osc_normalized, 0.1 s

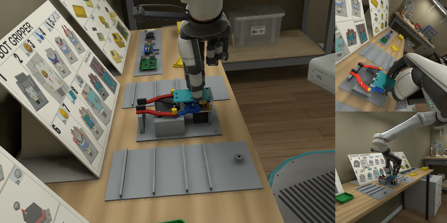R 615 25 894, -1 0 -100, -39 -92 0, 36, tips 21 38 176, 33 93 178, 9 97 178, -14 60 80, -31 60 72. Camera 914 695 1255, -28 -82 -50, -93 36 -9

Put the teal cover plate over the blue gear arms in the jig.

[0.000, 0.000, -0.011, 0.000, 0.001, 0.004, 0.69, 0.000, 0.000, 0.000, 0.000, 0.000, 0.000, 0.000, 0.000, 0.000, 0.000, 0.000, 0.000, 0.000, 0.000, 0.000]
